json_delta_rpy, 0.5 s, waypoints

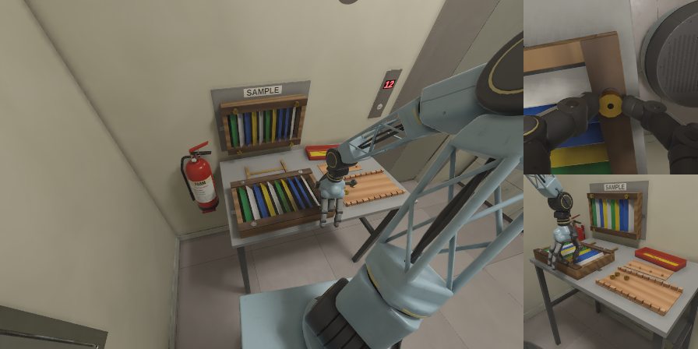R 497 -163 91, 0 0 -100, -99 12 0, 20, tips 0 -23 175, 30 94 176, 0 20 178, -30 96 176. Base. Camera 21 191 796, 71 -10 -70, -15 -99 0

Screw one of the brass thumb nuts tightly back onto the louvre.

{"arm": {"position": {"x": 0.3, "y": 0.8, "z": -1.8}, "rotation": {"roll": 0.0, "pitch": 0.0, "yaw": -10.5}, "grip": 0.03, "thumb": {"thumb_x": 0.0, "thumb_y": 13.0, "thumb_z": -4.7}, "index": {"index_x": 0.0, "index_y": 0.1, "index_z": -0.1}, "middle": {"middle_x": 0.0, "middle_y": -19.3, "middle_z": -7.2}, "ring": {"ring_x": 0.0, "ring_y": -0.1, "ring_z": 0.1}}}
